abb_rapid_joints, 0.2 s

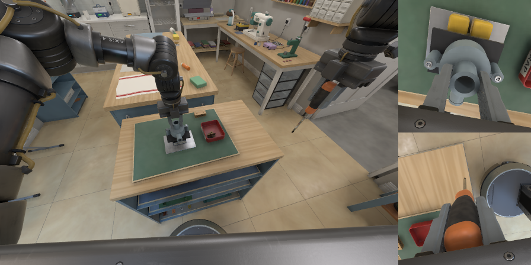R joints 154 40 -139 112 -75 41 -137, 439 -371 328, 0 -2 -100, -97 -23 0, 29. L joints 113 8 -115 92 -68 22 7, 537 81 144, 0 0 -100, 23 -97 0, 31. Torso joints 736. Base. Head -2 50. Camera 128 -3 568, 65 -3 -76, -4 -100 0
T_ROB_R: MoveAbsJ [154.5,40.5,-138.9,112.4,-75.2,40.7,-137.1], vmax, fine, tool0;
T_ROB_R: g_MoveTo 28.8;
T_ROB_L: MoveAbsJ [112.8,7.8,-114.9,92.4,-67.7,21.6,7.4], vmax, fine, tool0;
T_ROB_L: g_MoveTo 31.3;
Set_torso [735.9];
Set_base [0.0,0.0,0.0];
Set_head [-2.3,49.8];

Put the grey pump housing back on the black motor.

T_ROB_R: g_MoveTo 0.1;
T_ROB_L: MoveAbsJ [112.6,7.7,-114.9,92.4,-67.6,21.5,7.4], vmax, fine, tool0;
T_ROB_L: g_MoveTo 0.0;
